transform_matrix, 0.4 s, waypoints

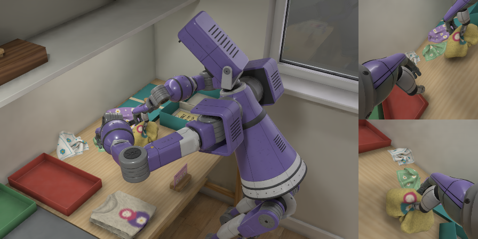R 539 -4 122, 0 0 -100, 100 6 0, 11, tips 15 31 124, 21 58 125, 4 58 126, -12 52 121. L 516 252 174, 1 0 -100, -91 42 0, 30, tips 15 -24 124, 21 -69 126, 4 -69 125, -13 -69 122. Base. Camera -514 1322 1281, 45 -70 -55, -85 -53 0
right matrix: -0.059 0.998 -0.001 0.539 0.998 0.059 -0.003 -0.004 -0.003 -0.002 -1.000 0.122; gripper: 0.011; thumb: 0.015 0.031 0.124; index: 0.021 0.058 0.125; middle: 0.004 0.058 0.126; ring: -0.012 0.052 0.121
left matrix: -0.421 -0.907 0.005 0.516 -0.907 0.421 0.004 0.252 -0.005 -0.003 -1.000 0.174; gripper: 0.030; thumb: 0.015 -0.024 0.124; index: 0.021 -0.069 0.126; middle: 0.004 -0.069 0.125; ring: -0.013 -0.069 0.122
base: 0.000 0.000 0.000

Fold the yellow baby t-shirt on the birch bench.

right matrix: -0.057 0.998 0.002 0.512 0.998 0.057 0.000 0.001 0.000 0.001 -1.000 0.089; gripper: 0.009; thumb: 0.015 0.034 0.124; index: 0.021 0.058 0.126; middle: 0.004 0.057 0.125; ring: -0.012 0.051 0.121
left matrix: -0.433 -0.901 0.000 0.502 -0.901 0.433 -0.002 0.262 0.001 -0.001 -1.000 0.173; index: 0.021 -0.070 0.126; ring: -0.013 -0.070 0.122
